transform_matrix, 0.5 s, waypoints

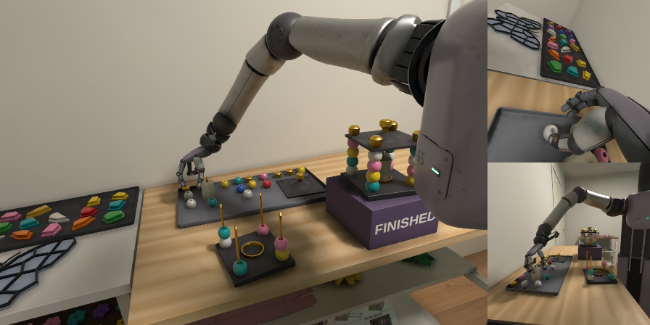R 583 -371 903, 4 34 -94, 99 -13 -1, 34, tips 12 16 104, 20 63 105, 5 63 105, -8 34 55. Base. Camera 255 316 1239, 22 -91 -36, -98 -20 -9
matrix: 0.120 0.992 0.037 0.583 0.931 -0.125 0.344 -0.371 0.345 -0.007 -0.938 0.903; gripper: 0.034; thumb: 0.012 0.016 0.104; index: 0.020 0.063 0.105; middle: 0.005 0.063 0.105; ring: -0.008 0.034 0.055
base: 0.000 0.000 0.000

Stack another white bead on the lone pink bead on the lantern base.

matrix: 0.128 0.991 0.048 0.592 0.930 -0.137 0.341 -0.383 0.344 0.001 -0.939 0.879; thumb: 0.012 0.017 0.104
